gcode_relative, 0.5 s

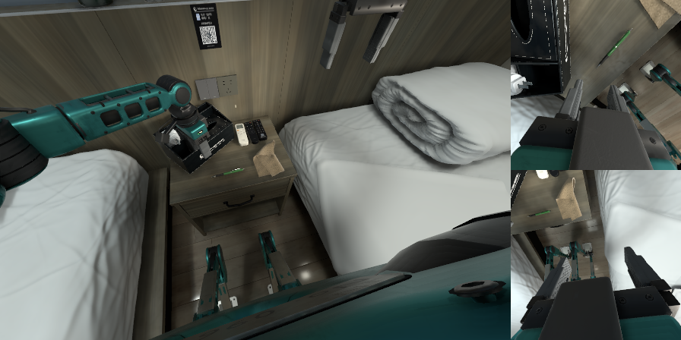R 441 -312 436, 0 0 -100, 0 -100 0, 94. L 530 54 160, 0 -6 -100, -85 -53 3, 45. Camera 110 -19 592, 55 -15 -82, -26 -96 0

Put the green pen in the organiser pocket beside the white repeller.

T2 G91 G1 X-10.9 Y-29.9 Z-82.8 A-1.1 B-2.1 C-26.2 S36.5
